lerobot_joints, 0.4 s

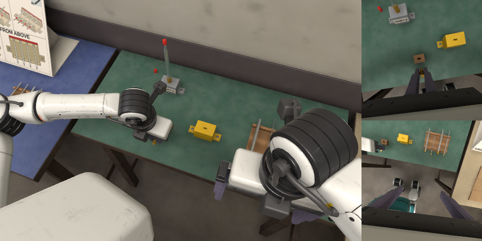R joints -12 141 52 106 -33 97 -130, 313 -202 285, 0 0 -100, 0 -100 0, 128. L joints 99 27 -91 101 -91 89 -111, 480 85 50, 18 0 -98, -8 -100 -2, 15. Torso joints 202. Camera 174 -123 797, 45 18 -87, 31 -95 -4
{"right_j1.pos": -12.1, "right_j2.pos": 141.4, "right_j3.pos": 51.6, "right_j4.pos": 106.2, "right_j5.pos": -33.1, "right_j6.pos": 96.8, "right_j7.pos": -129.8, "right_grip.pos": 100, "left_j1.pos": 99.2, "left_j2.pos": 27.5, "left_j3.pos": -90.6, "left_j4.pos": 101.1, "left_j5.pos": -91.3, "left_j6.pos": 89.3, "left_j7.pos": -111.3, "left_grip.pos": 12, "t1.pos": 201.9}

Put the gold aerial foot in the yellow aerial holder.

{"right_j1.pos": -12.1, "right_j2.pos": 141.4, "right_j3.pos": 51.5, "right_j4.pos": 106.2, "right_j5.pos": -33.1, "right_j6.pos": 96.8, "right_j7.pos": -129.8, "right_grip.pos": 100, "left_j1.pos": 100.8, "left_j2.pos": 27.0, "left_j3.pos": -91.6, "left_j4.pos": 107.4, "left_j5.pos": -99.8, "left_j6.pos": 86.9, "left_j7.pos": -103.7, "left_grip.pos": 7, "t1.pos": 202.0}
